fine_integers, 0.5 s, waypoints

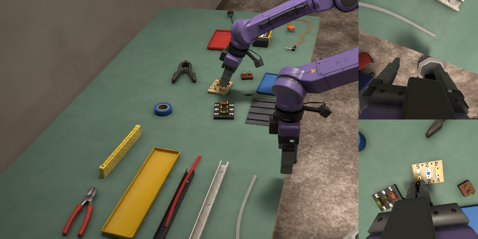R 722 -160 56, 32 -8 -94, -25 -97 0, 12. L 540 339 111, 0 0 -100, 0 -100 0, 94. Camera 644 1345 880, 14 -83 -55, -99 -13 -5
72156,-16016,5584,30294,-3883,5220,1173,54008,33938,11095,-31412,-1,-16,9400

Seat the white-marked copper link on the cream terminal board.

74986,-17248,5219,30035,-4438,5503,789,54005,33956,11085,-31416,-1,2,9400
